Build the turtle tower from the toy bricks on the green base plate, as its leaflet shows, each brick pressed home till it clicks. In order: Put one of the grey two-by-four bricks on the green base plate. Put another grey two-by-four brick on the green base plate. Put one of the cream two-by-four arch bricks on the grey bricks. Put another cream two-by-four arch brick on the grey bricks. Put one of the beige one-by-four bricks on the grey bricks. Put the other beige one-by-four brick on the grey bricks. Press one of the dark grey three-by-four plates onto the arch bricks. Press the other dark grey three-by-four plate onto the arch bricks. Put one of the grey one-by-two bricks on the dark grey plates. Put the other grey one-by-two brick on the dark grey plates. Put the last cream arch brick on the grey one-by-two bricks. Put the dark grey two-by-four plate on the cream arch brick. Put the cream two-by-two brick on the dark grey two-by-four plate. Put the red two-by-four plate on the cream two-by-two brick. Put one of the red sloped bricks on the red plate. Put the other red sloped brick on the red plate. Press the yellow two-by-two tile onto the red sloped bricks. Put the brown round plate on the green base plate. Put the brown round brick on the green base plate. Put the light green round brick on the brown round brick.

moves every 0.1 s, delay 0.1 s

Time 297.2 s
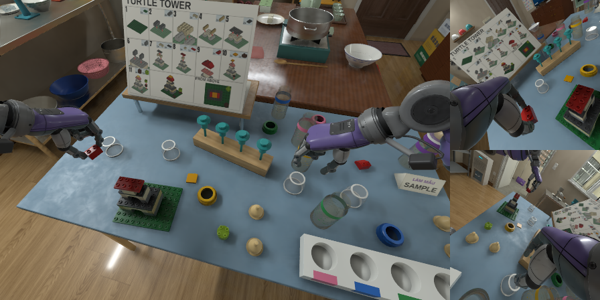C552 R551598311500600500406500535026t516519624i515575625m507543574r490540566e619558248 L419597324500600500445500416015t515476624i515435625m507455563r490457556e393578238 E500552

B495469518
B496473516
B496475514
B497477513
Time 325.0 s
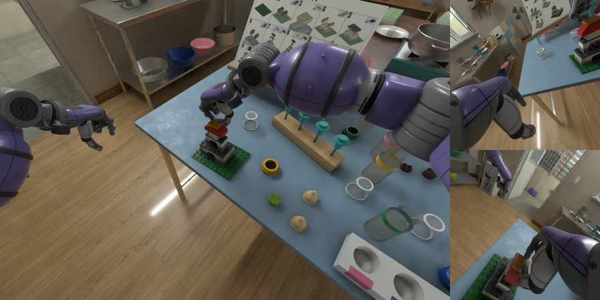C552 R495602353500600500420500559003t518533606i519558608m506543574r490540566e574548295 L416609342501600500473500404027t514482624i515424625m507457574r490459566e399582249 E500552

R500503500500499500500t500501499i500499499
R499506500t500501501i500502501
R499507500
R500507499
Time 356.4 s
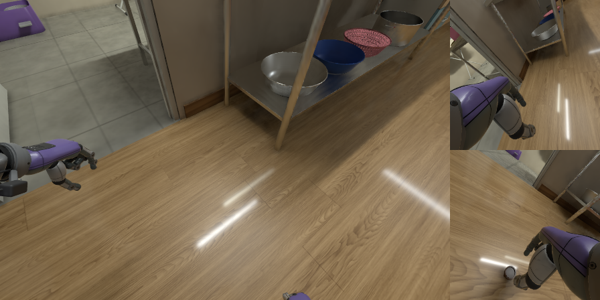C552 R552704245500600500467500594029t515516624i516577625m507544574r490540566e575594187 L416606311501600500473500404027t514482624i515424625m507457574r490459566e381559218 E500552

R500527499
R500524500
R500518500
R500511500
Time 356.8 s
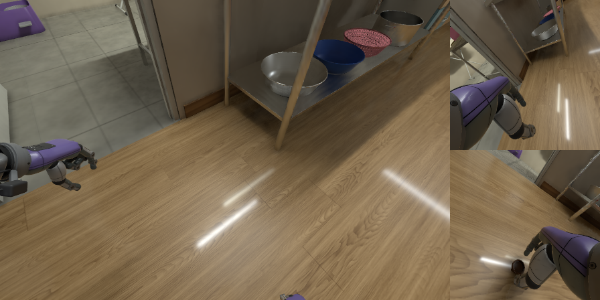C552 R552715244500600500467500594029t515517624i516577625m507544574r490540566e569599196 L416606311501600500473500404027t514482624i515424625m507457574r490459566e381559218 E500552

R500507500
hold
R500503499
hold
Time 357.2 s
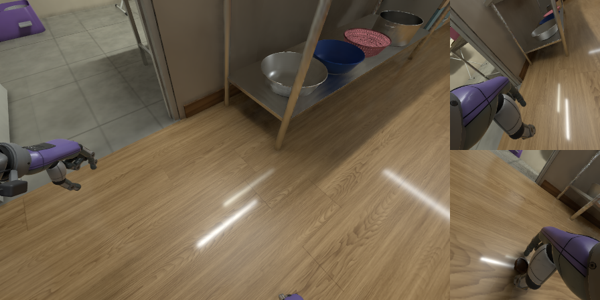C552 R552716245500600500467500594028t515517625i515576625m507544574r490540566e569600198 L416606311501600500473500404027t514482624i515424625m507457574r490459566e381559218 E500552

hold
R500502499t500503500i500498500
R500501499t500505500i500496500
hold
R500501500t500505500i500495500
R500499500t500505500
R500496500t500505500i500495500
R501491499t500505500i500495500
R500486499t500504500i500495500
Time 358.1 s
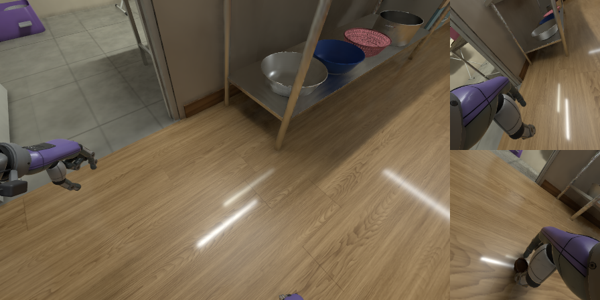C552 R552715245500600500467500594021t515522625i515571625m507544574r490540566e570599196 L416606311501600500473500404027t514482624i515424625m507457574r490459566e381559218 E500552

R500480500t500505500i500495500
R500477500t500505500i500495500
R500484500t500505500i500495500
Rt500505500i500495500
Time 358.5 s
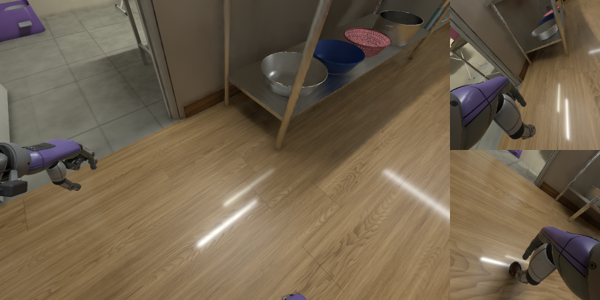C552 R552707244500600500467500594012t515528625i515565625m507544574r490540566e574594188 L416606311501600500473500404027t514482624i515424625m507457574r490459566e381559218 E500552

Rt500505500i500495500
Rt500505500i501495500
Rt500505500i501495500
Rt500505500i501495500
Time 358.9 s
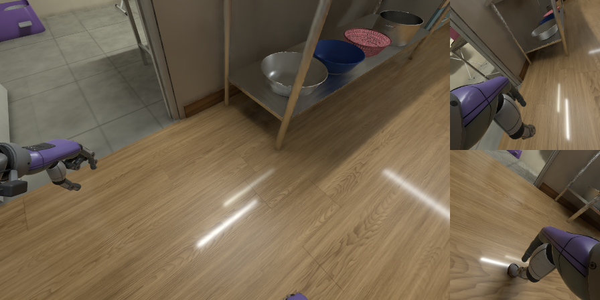C552 R552707244500600500467500594003t515533625i516559626m507544574r490540566e574594188 L416606311501600500473500404027t514482624i515424625m507457574r490459566e381559218 E500552

Rt499505500i500495500
Rt499505500i500495500
Rt500497500i500502500
R500502500t500490500i499510500
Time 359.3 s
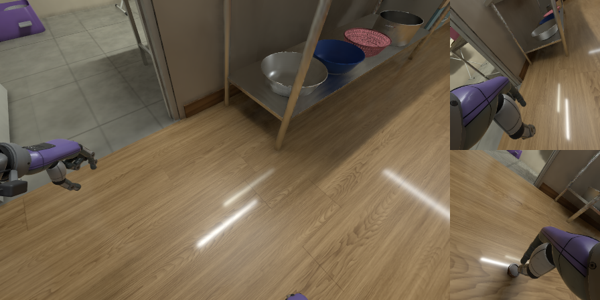C552 R552707244500600500467500594000t515539625i516554626m507544574r490540566e574594188 L416606311501600500473500404027t514482624i515424625m507457574r490459566e381559218 E500552

R500504500t501484500i499517500
R500506500t500482500i499519500
R500506500
R500506500
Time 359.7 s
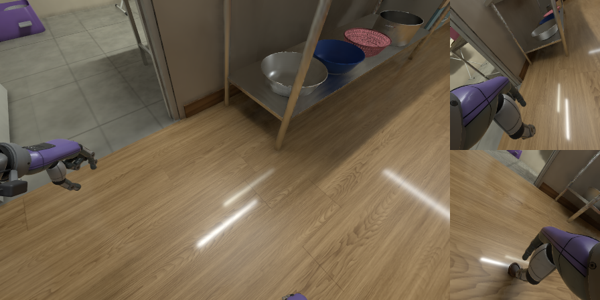C552 R552709244500600500467500594021t515522625i515572626m507544574r490540566e573596190 L416606311501600500473500404027t514482624i515424625m507457574r490459566e381559218 E500552

R500506500
R500506500
R500506500
R500506501
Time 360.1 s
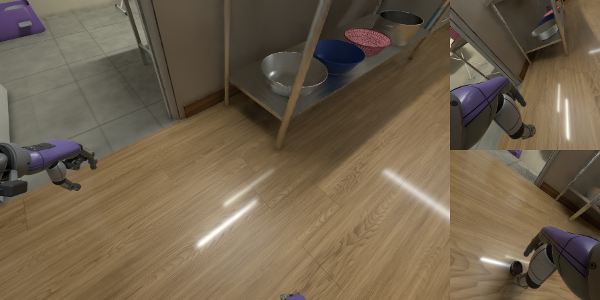C552 R552711244500600500467500594027t515517625i515576626m507544574r490540566e572597192 L416606311501600500473500404027t514482624i515424625m507457574r490459566e381559218 E500552

R500507500
R500509500
R500510500
R500508500
